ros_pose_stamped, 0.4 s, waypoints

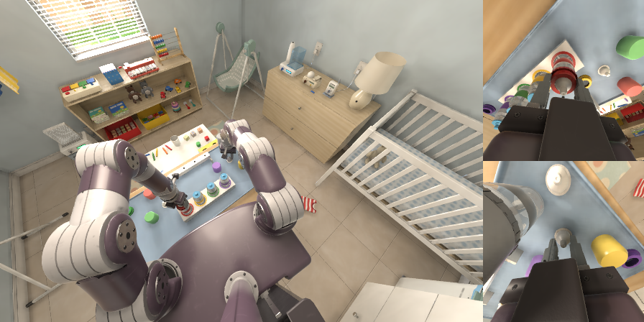R 546 -259 46, -1 1 -100, -53 -85 0, 26. L 358 102 150, 1 0 -100, 66 75 1, 47. Base. Camera 1 -38 940, 45 -26 -85, -50 -87 0
right_pose: {position: {x: 0.5462, y: -0.2592, z: 0.0461}, orientation: {x: -0.962, y: 0.274, z: 0.005, w: 0.004}}
right_gripper: {position: 0.0263}
left_pose: {position: {x: 0.3583, y: 0.1024, z: 0.1498}, orientation: {x: 0.354, y: 0.935, z: 0.002, w: 0.004}}
left_gripper: {position: 0.0472}
base: {forward: 0.0000, left: 0.0000, turn_left: 0.000}

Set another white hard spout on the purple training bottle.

right_pose: {position: {x: 0.5455, y: -0.2587, z: 0.0459}, orientation: {x: -0.962, y: 0.274, z: 0.004, w: 0.004}}
right_gripper: {position: 0.0093}
left_pose: {position: {x: 0.3578, y: 0.1023, z: 0.1463}, orientation: {x: 0.354, y: 0.935, z: 0.002, w: 0.004}}
left_gripper: {position: 0.0373}
base: {forward: -0.0002, left: 0.0001, turn_left: 0.000}
